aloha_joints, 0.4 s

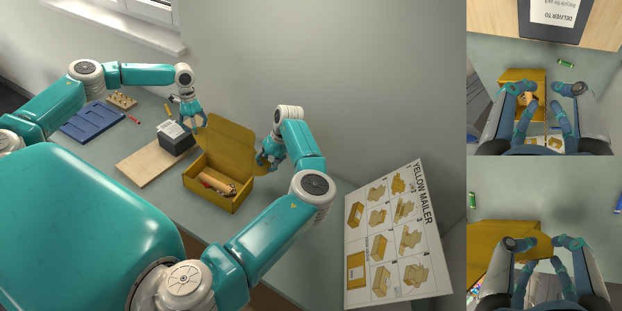R joints 83 36 -73 60 -82 83 -5, 580 -155 977, -4 17 -99, -71 -70 -9, 33, tips 0 -24 123, 24 0 123, 0 23 123, -23 0 123. L joints 89 39 -84 63 108 -77 -95, 575 159 979, -3 -18 -98, 70 70 -15, 33, tips 0 23 123, 23 0 123, 0 -23 123, -23 0 123. Torso joints 474. Base. Camera -54 -404 1699, 59 36 -72, 55 -83 3
[1.545, 0.675, -1.473, 1.096, 1.884, -1.338, -1.665, 0.26, 0.000, 0.023, 0.123, 0.023, 0.000, 0.123, 0.000, -0.023, 0.123, -0.023, 0.000, 0.123, 1.453, 0.621, -1.267, 1.041, -1.434, 1.457, -0.090, 0.27, 0.000, -0.024, 0.123, 0.024, 0.000, 0.123, 0.000, 0.023, 0.123, -0.023, 0.000, 0.123, 0.474, 0.000, 0.000, 0.000]

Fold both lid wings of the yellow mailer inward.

[1.545, 0.674, -1.473, 1.096, 1.884, -1.338, -1.665, 0.18, 0.000, 0.018, 0.123, 0.019, 0.000, 0.123, 0.000, -0.018, 0.123, -0.019, 0.000, 0.123, 1.453, 0.621, -1.267, 1.040, -1.433, 1.457, -0.091, 0.19, 0.000, -0.020, 0.123, 0.018, 0.000, 0.123, 0.000, 0.018, 0.123, -0.018, 0.000, 0.123, 0.474, 0.000, 0.000, 0.000]
